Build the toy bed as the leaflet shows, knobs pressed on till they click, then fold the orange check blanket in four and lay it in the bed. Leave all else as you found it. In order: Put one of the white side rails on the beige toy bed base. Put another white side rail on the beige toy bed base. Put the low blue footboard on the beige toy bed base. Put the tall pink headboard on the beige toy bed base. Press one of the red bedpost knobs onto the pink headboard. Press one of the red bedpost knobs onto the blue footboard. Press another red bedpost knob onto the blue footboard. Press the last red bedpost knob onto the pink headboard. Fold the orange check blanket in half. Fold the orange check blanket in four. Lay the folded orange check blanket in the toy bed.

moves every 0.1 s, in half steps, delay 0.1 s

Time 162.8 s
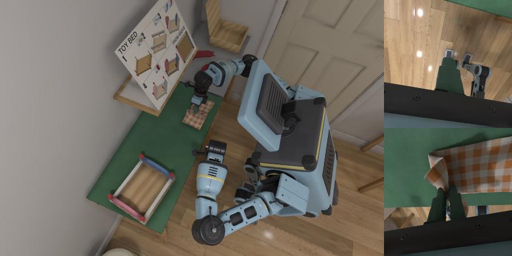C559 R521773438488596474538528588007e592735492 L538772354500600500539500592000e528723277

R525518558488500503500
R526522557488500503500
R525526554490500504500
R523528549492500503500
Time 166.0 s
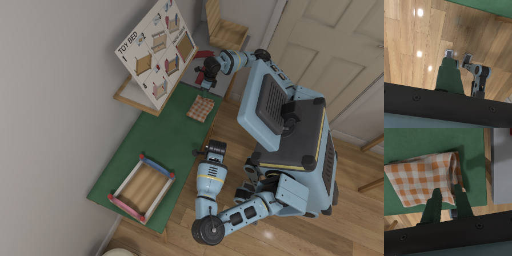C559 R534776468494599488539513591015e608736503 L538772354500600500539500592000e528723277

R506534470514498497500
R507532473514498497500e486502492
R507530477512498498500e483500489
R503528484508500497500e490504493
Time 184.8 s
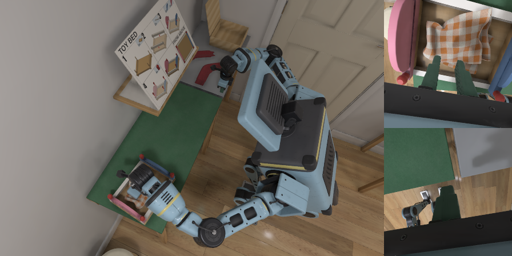C559 R558772474500600500538500593000e624733510 L462759324488599504552503586026e528725276

L573480548492500477500
L536492522
hold
hold
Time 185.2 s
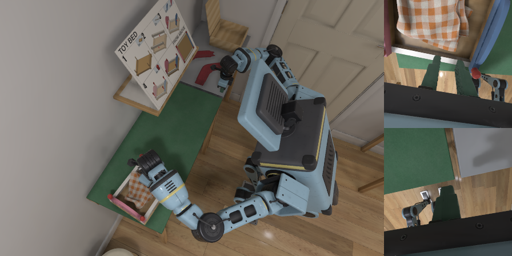C559 R558772474500600500538500593000e624733510 L474756332500600500552500586026e527722279

hold
hold
L490522513500500500474
L480544522
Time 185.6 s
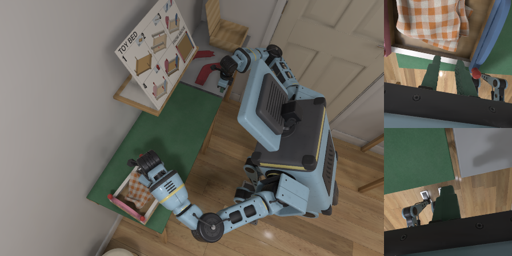C559 R558772474500600500538500593000e624733510 L473758333500600500552500586026e527723280

L474554526
L474552526
L477550525
L480548522
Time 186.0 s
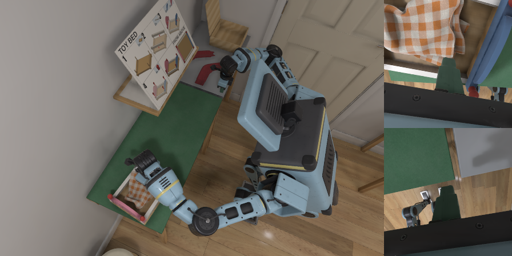C559 R558772474500600500538500593000e624733510 L467769338500600500552500586000e523727286

L487542514
L493534506
L497532503e501506498
L497530501
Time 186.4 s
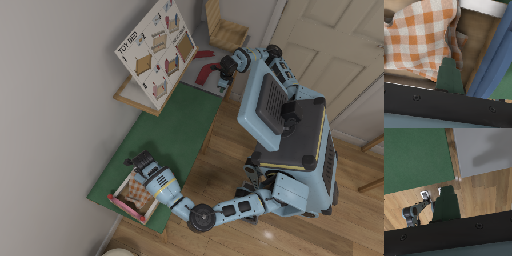C559 R558772474500600500538500593000e624733510 L465776340500600500552500586000e522730288

L497530501
L497530501
L497520501
hold
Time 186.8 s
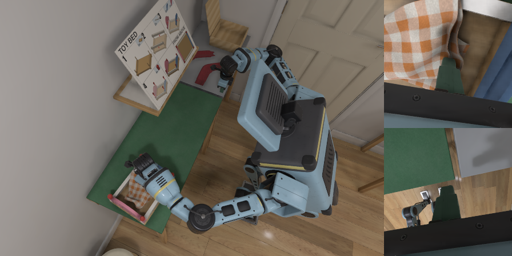C559 R558772474500600500538500593000e624733510 L465783341500600500552500586000e522732288

hold
hold
L509502495
L516502492
L520502489
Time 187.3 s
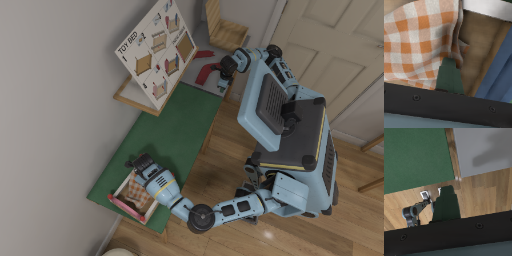C559 R558772474500600500538500593000e624733510 L466783340500600500552500585000e523732286

L521502487
L521500487
L522500490
L522502490
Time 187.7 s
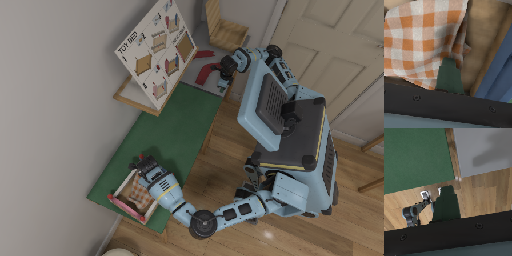C559 R558772474500600500538500593000e624733510 L470783338500600500552500585000e524733282

L520502489
hold
L503502497
hold
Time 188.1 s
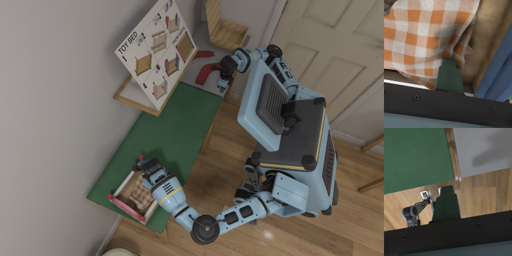C559 R558772474500600500538500593000e624733510 L473783336500600500552500586000e526733279

hold
L497500507
L492500514
L490502519
L490498518
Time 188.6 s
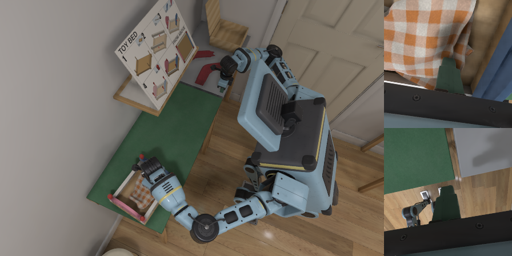C559 R558772474500600500538500593000e624733510 L472783338500600500552500586000e525733281

L493480510
L497460503500500500530e499476508
L493444497
L486436492
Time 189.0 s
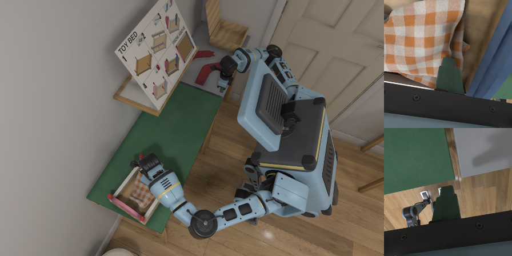C559 R558772474500600500538500593000e624733510 L471777340500600500552500586012e524729284

L475428487
L468424484
L479450489
hold
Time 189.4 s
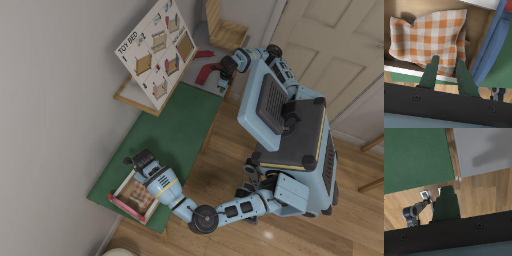C559 R558772474500600500538500593000e624733510 L466762337500600500552500586030e523724288

L498500499
hold
L500502504502500501470
L502516527504500500500
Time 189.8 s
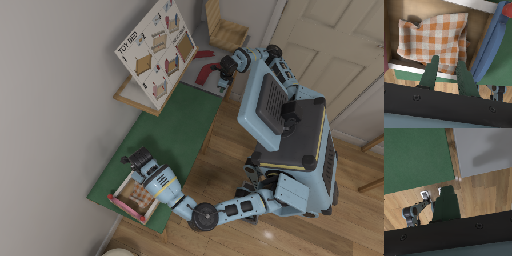C559 R558772474500600500538500593000e624733510 L465761337500600500552500586030e523724288

L503532549506500496500
L506540557507500494500
L505542550506498496500e490514524
L504542532505500498500e495510511
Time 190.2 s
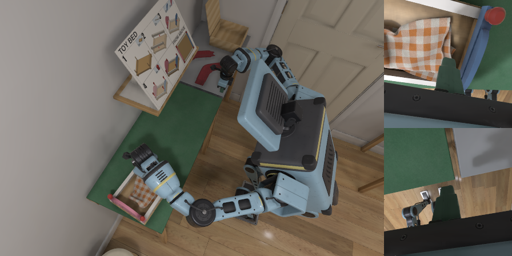C559 R558772474500600500538500593000e624733510 L466768347503600505552495585000e522727292

L503542519e497518503
L502540510e499518497
L502540505
L502530501
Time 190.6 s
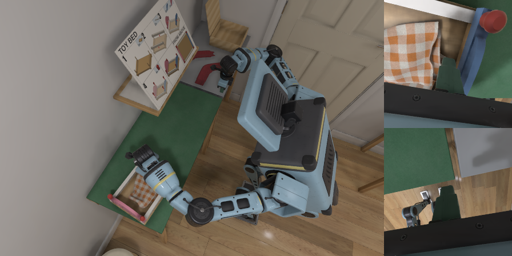C559 R558772474500600500538500593000e624733510 L467778351504600506552493585000e521730293

L502526496
L502522496
L501520498
L501512498
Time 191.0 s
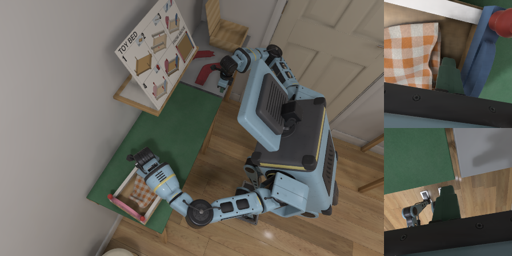C559 R558772474500600500538500593000e624733510 L467782350504600506552493585000e521733292

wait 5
L498502499
hold
hold
hold
L492502503
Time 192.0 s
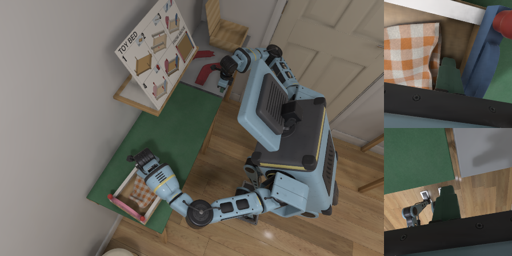C559 R558772474500600500538500593000e624733510 L467783350504600506552493585000e521733292

L484502508
L480502511
L480502511
L479502509
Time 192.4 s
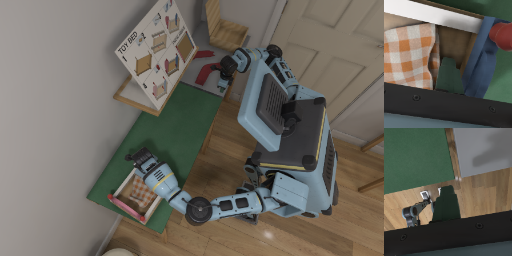C559 R558772474500600500538500593000e624733510 L464783352504600506552493585000e520733297

L481502509
L481502509
L480502511
L478502510
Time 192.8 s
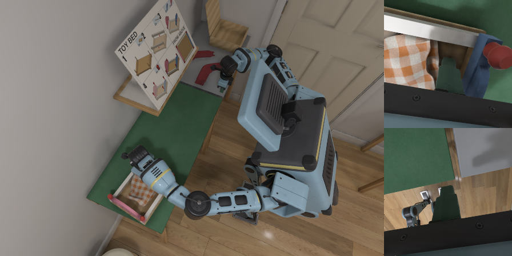C559 R558772474500600500538500593000e624733510 L460783353504600506552493585000e519734303

L481502509
L489502506
hold
L498502499
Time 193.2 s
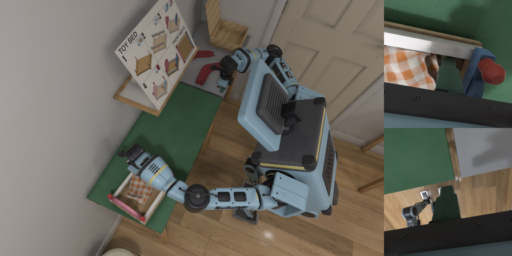C559 R558772474500600500538500593000e624733510 L457783355504600506552493585000e518734307

hold
L500498500
L502480501
L503460499
L503450497500506500500
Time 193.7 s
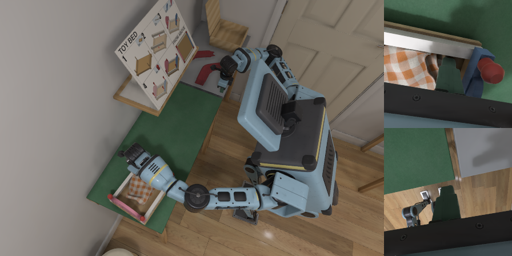C559 R558772474500600500538500593000e624733510 L457781355504600506552493585000e518732307

L504452491497512501500
L503458484497522503500e503474493
L502462475498532504500e503476484
L502466470497536503500e505480483
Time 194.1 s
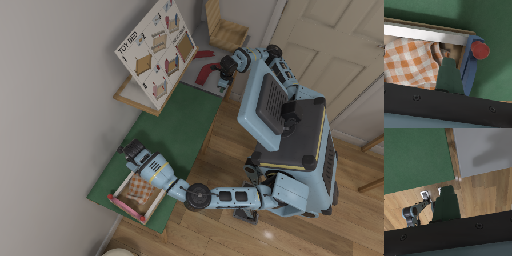C559 R558772474500600500538500593000e624733510 L457771352503600504562495578000e519727305

L500468470497536503500
L499468471497536503500
L500474470497536503540
L498476469497536503500
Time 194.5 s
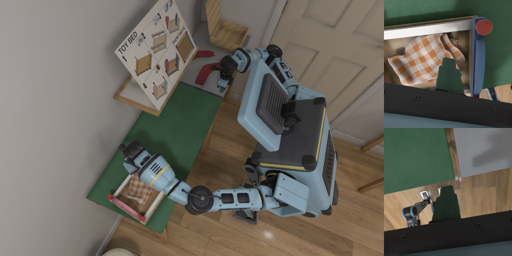C559 R558772474500600500538500593000e624733510 L458765347501600502579498561000e520724303

L496480468499536502500
L496484472500536500500
L496488474500536500500
L494492474500538500500
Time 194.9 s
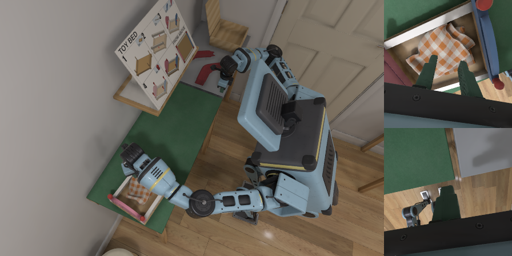C559 R558772474500600500538500593000e624733510 L457760339500600501594500534040e521723299

L494492474500538500500
L494494474500536500500
L494494474499536502500e502490490
L494496474500536500500
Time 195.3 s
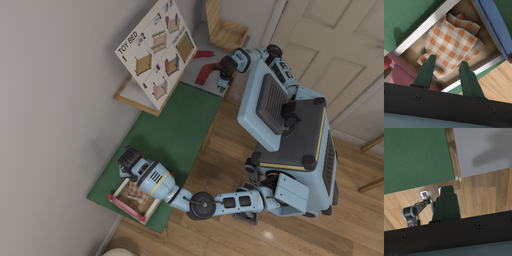C559 R558772474500600500538500593000e624733510 L456758334500600501599500510040e521722297

L494496474500536500500
L492498473500536500500
L493498471500536500500
L493496471500536500500
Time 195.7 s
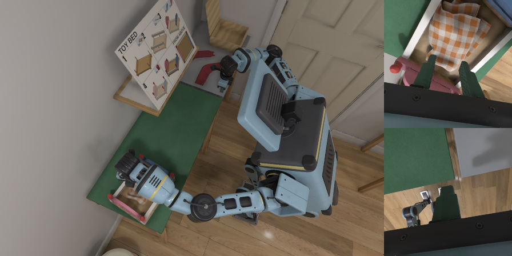C559 R558772474500600500538500593000e624733510 L454757328500600501598500480040e522722295

L492496473500536500500
L492496473499536502500
L493498475499534502500
L496498483500522500500
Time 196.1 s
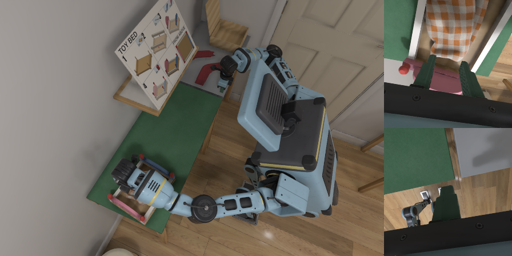C559 R558772474500600500538500593000e624733510 L452757323500600500590500457040e522722294

hold
hold
hold
L495530491500500500505
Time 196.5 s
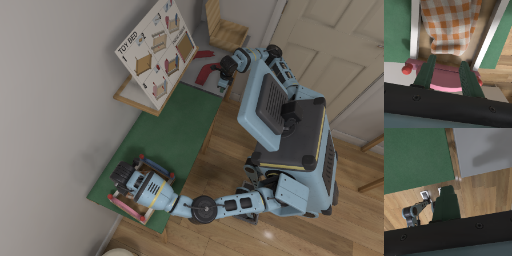C559 R558772474500600500538500593000e624733510 L452756320500600500586500448040e522722294

L490560483
L487576475e500530480
L490570478
L495554487
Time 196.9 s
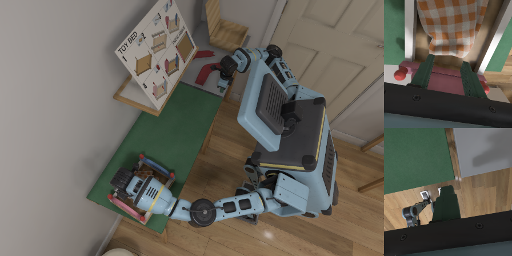C559 R558772474500600500538500593000e624733510 L450769317500600500586500448045e522728290

L497542497
L498534499
L500534500
L502534501
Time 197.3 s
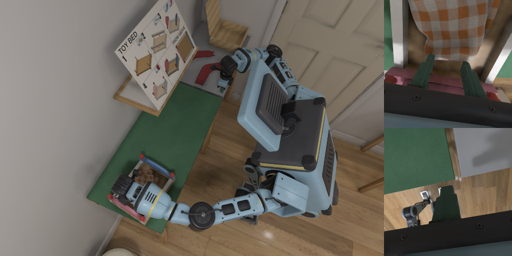C559 R558772474500600500538500593000e624733510 L449777316500600500586500448045e522731290

L500532500
L499518502
hold
hold
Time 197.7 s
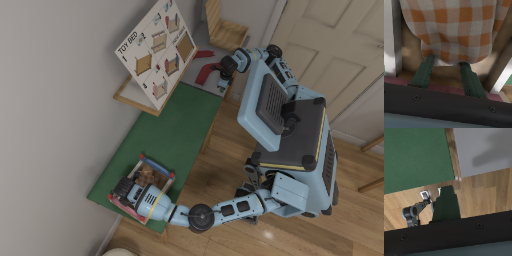C559 R558772474500600500538500593000e624733510 L449783316500600501586500448045e522734289

L500502500
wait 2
L500502500
L500502500498500499510
hold
L501502498500500500511
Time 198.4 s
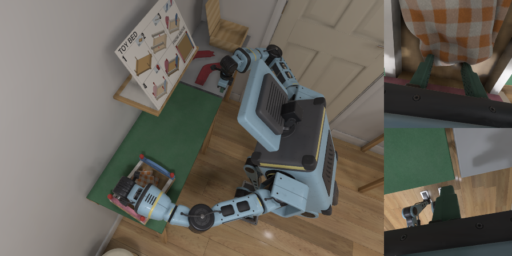C559 R558772474500600500538500593000e624733510 L449783316500600500586500448055e522734289

hold
L502502496500500500510
L502502496
L502502496500500500510
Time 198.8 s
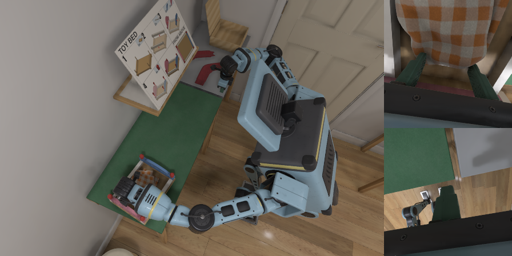C559 R558772474500600500538500593000e624733510 L450783315500600500586500448075e522734288

L502502496
L502502496500500500510
L502502496
hold
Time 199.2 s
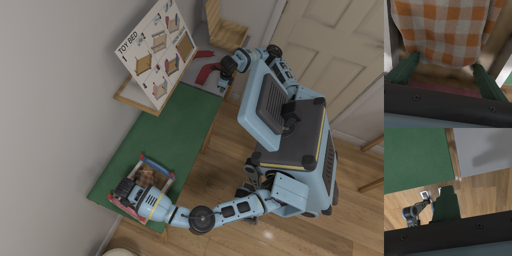C559 R558772474500600500538500593000e624733510 L450783315500600500585500448095e522734287

L501502498
L503502497
hold
hold
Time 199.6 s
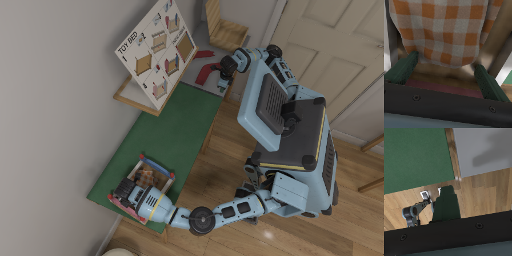C559 R558772474500600500538500593000e624733510 L451783314500600500586501448095e523734286

hold
L499482502
L499462502
L501450503
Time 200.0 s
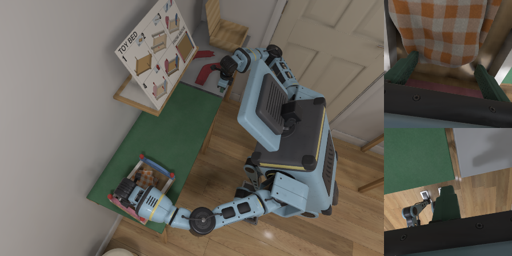C559 R558772474500600500538500593000e624733510 L450781314500600500586500448095e523732286

L502450505500500500460
L505442515500500500460
L507432525498500499460e498462521
L508422532500500500463e496456529
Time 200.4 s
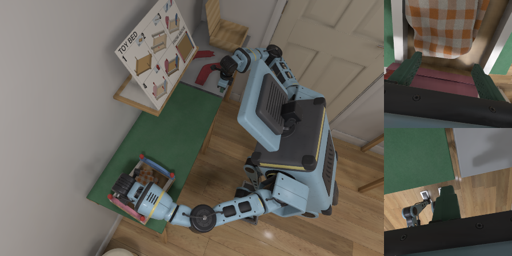C559 R558772474500600500538500593000e624733510 L451771316500600500586500448077e522729288

L508426534e498458532
L507456520e499478519
L501482507
L500500500
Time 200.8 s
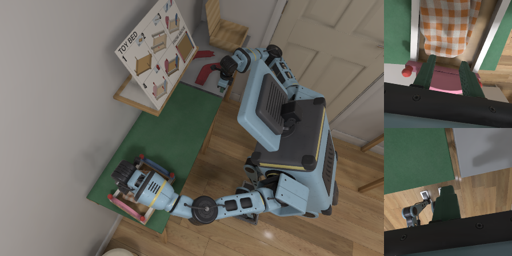C559 R558772474500600500538500593000e624733510 L453756322500600500586500448040e522721293

hold
hold
hold
L509512541499508497486
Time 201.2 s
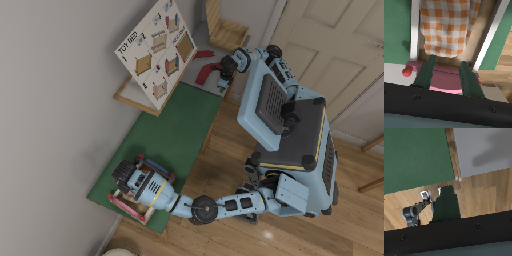C559 R558772474500600500538500593000e624733510 L453756322500600500586500448040e522721293

L518524581497516497500
L521530600497522497500
L521532594497522497500
L521538578497516497500
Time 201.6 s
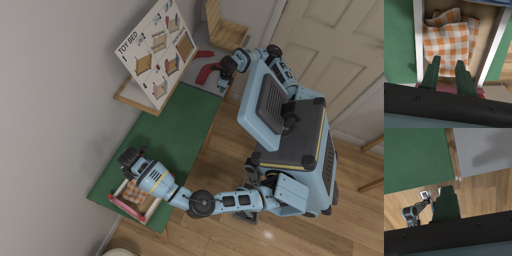C559 R558772474500600500538500593000e624733510 L457762341502600498577497437026e520724302

L519548562499510497500e495516522
L516554544501506498500e497518507
L513554527
L508534512
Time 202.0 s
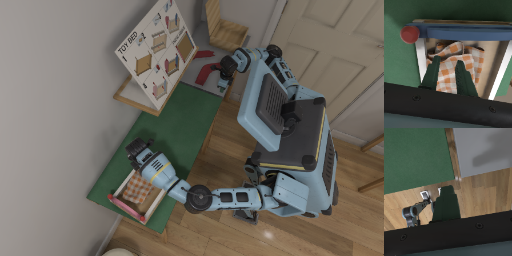C559 R558772474500600500538500593000e624733510 L460772350504600497574495433026e519727305

L503512503
hold
hold
L500506500500512500503
L501514498498524499500
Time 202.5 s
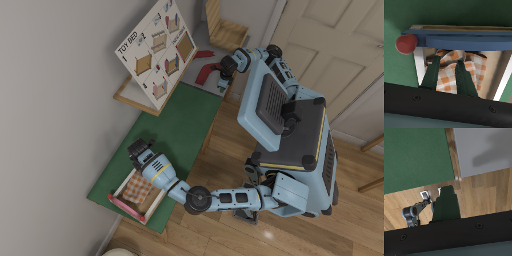C559 R558772474500600500538500593000e624733510 L461775351504600497574496433026e519729304

L502520496498524499500
L503520499498518499500
L503520499498510499500
L500520500500504500500
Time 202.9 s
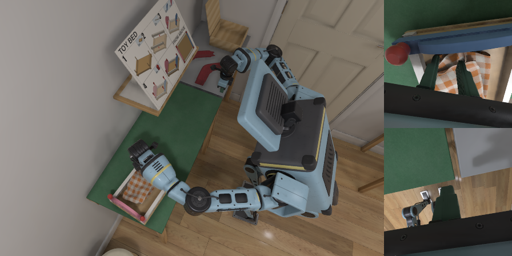C559 R558772474500600500538500593000e624733510 L461779351504600495562494422029e519731304

L498522499
L500520500500500500497
L500514500500500500509
hold
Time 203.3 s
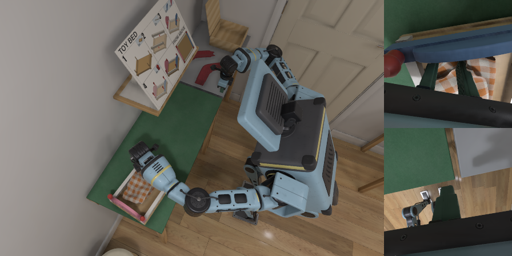C559 R558772474500600500538500593000e624733510 L461783351503600495561494421026e518733303

hold
hold
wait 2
L503502499500492500505
L505502498500484500511
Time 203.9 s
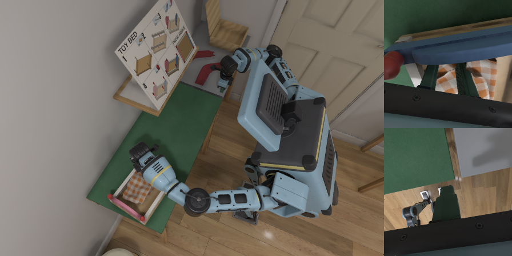C559 R558772474500600500538500593000e624733510 L461783351503600496563495422033e519733303

L508502497500482500500
L508502497500484500505
L506502496502484501500
L507502499502486501506
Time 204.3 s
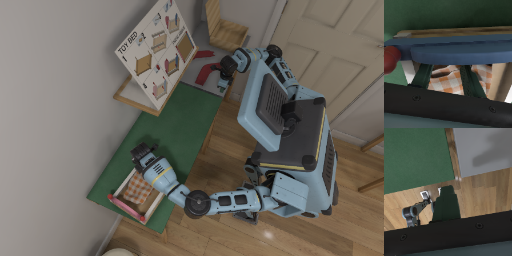C559 R558772474500600500538500593000e624733510 L463783350503600497572495431044e519734301

L508502497500488500500e502494490
L508502497500490500506
L505502498500490500500
L505502498502492501504
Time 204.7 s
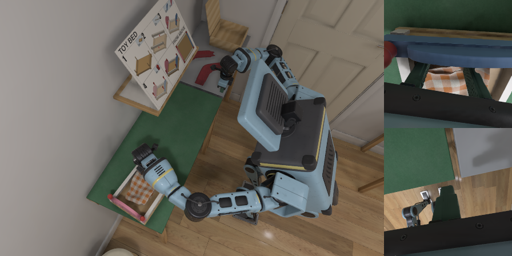C559 R558772474500600500538500593000e624733510 L464783350503600497577496436056e519733299

L505502498502492501500
L505502498500494500500
hold
hold
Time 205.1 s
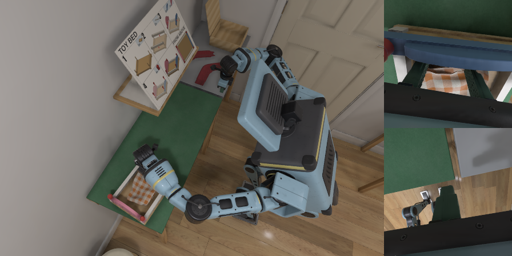C559 R558772474500600500538500593000e624733510 L465783350503600498580497440059e520733297

hold
R500500500500500500516 L500494500
R500500500500500500533 L500482500
L499466502
R500500500500500500532 L500450500500500500521
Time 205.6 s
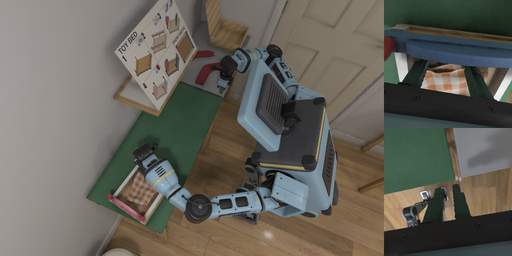C559 R558772474500600500538500593031e624733510 L465780350503600498580496440060e520732297

L502436494
R500500500500500500520 L505428487500500500533
Re500500500 L513424473e510462481
R500500500500500500520 L523422462500498500500e514462467
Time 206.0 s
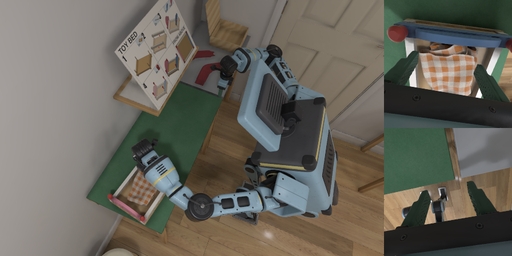C559 R558772474500600500538500593066e624733510 L467765347503600498580496440100e521725296

L533430449502494501500e521470446
R500500500500500500519 L542446437502492501500
L547456431502492501500
L549460430502492501500
